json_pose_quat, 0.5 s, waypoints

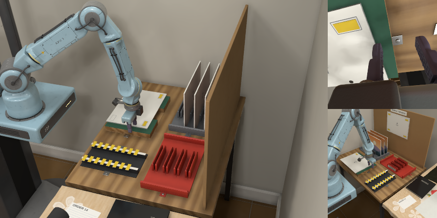R 489 157 64, 1 0 -100, -1 -100 0, 44. Base. Camera 1089 -1114 1181, -27 75 -60, 95 31 -4
{"arm": {"position": [0.489, 0.157, 0.064], "rotation": [0.002, -1.000, 0.004, -0.004], "gripper": 0.044}, "base": [0.000, 0.000, 0.000]}

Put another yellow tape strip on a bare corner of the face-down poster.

{"arm": {"position": [0.387, 0.039, 0.064], "rotation": [-0.001, -1.000, -0.001, 0.000]}}
